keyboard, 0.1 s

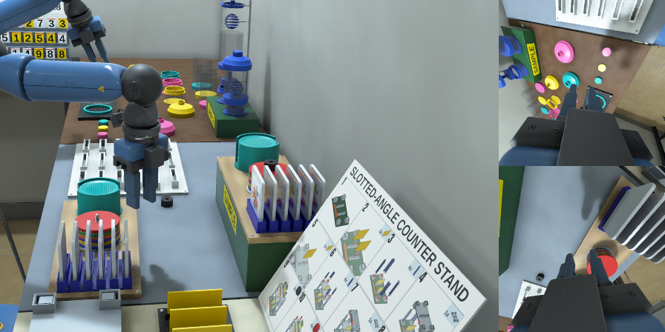R -181 519 1127, -2 100 2, -65 1 -76, 31. L -404 419 1828, 33 92 20, -92 36 -12, 22. Base. Camera 630, 2 37 93, 100 -5 0

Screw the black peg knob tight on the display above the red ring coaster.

R> d3 f7 w28 q10 z13
